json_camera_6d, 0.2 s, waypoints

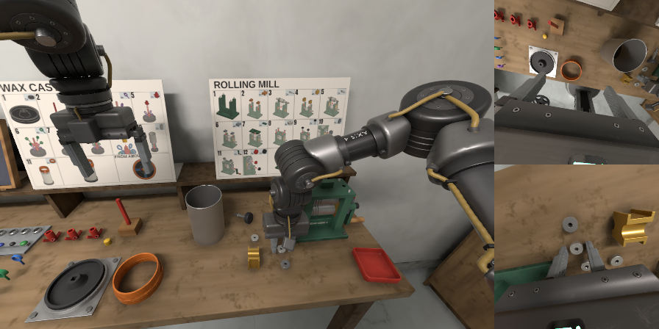R 99 236 527, 0 85 52, -99 6 -8, 34. L -268 8 382, 0 86 52, 100 -5 8, 110. Base. Camera 498, 0 -85 -52
{"right": {"position": [0.099, 0.236, 0.527], "rotation": [0.101, 0.521, -0.848, -0.995, 0.055, -0.084], "gripper": 0.034}, "left": {"position": [-0.268, 0.008, 0.382], "rotation": [-0.097, -0.516, 0.851, 0.995, -0.051, 0.083], "gripper": 0.110}, "base": [0.000, 0.000, 0.000]}

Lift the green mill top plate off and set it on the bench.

{"right": {"position": [0.100, 0.199, 0.505], "rotation": [0.205, 0.509, -0.836, -0.979, 0.109, -0.174], "gripper": 0.034}, "left": {"position": [-0.268, 0.008, 0.381], "rotation": [-0.097, -0.516, 0.851, 0.995, -0.051, 0.083], "gripper": 0.110}, "base": [0.000, 0.000, 0.000]}
